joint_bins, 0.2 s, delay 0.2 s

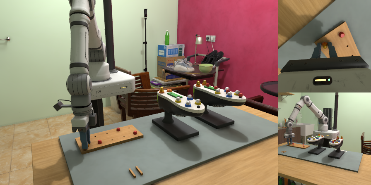R joints 26 47 102 1 32 -83, 546 -238 40, -1 1 -100, -83 56 1, 23. Torso joints 541. Base. Camera 1236 -423 445, -82 49 -30, 52 85 -2

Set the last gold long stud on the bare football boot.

128 128 128 128 128 130 0 128 128 128 128
